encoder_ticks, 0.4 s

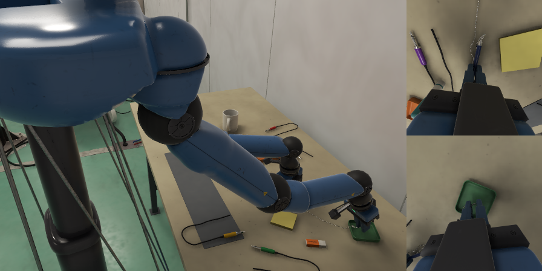R joints 3 36 47 0 -60 0, 723 -248 36, 39 -2 -92, -5 -100 0, 12. L joints -24 35 50 -3 -81 -54, 606 -10 27, 10 2 -100, -97 -20 -10, 8. Torso joints 771. Base. Camera -117 -717 850, 40 76 -50, 88 -47 0
2081,2462,2583,2049,1361,2046,12,1770,2450,2621,2012,1127,1439,8,771,0,0,2048

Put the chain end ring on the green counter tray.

2081,2469,2552,2049,1384,2046,9,1768,2453,2597,2007,1148,1442,0,771,0,0,2048
